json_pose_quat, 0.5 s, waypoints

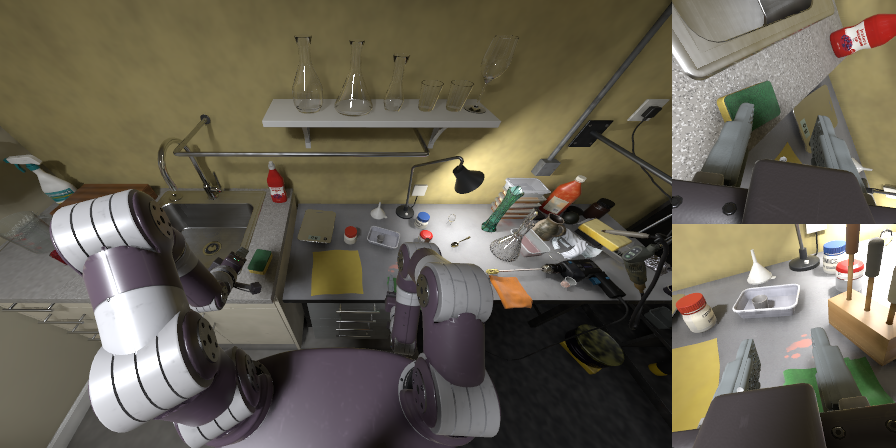R 415 -231 934, 96 -17 -21, -17 -98 0, 46. L 418 312 1078, 82 12 -57, 52 -58 63, 51. Base. Head 0 48. Camera 21 2 1686, 67 0 -74, 0 -100 0
{"right": {"position": [0.415, -0.231, 0.934], "rotation": [0.054, 0.774, -0.068, 0.627], "gripper": 0.046}, "left": {"position": [0.418, 0.312, 1.078], "rotation": [0.165, 0.775, 0.428, 0.435], "gripper": 0.051}, "base": [0.000, 0.000, 0.000], "head": [-0.002, 0.838]}

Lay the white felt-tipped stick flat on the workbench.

{"right": {"position": [0.427, -0.350, 0.930], "rotation": [0.067, 0.786, -0.088, 0.608], "gripper": 0.043}, "left": {"position": [0.417, 0.310, 1.079]}}
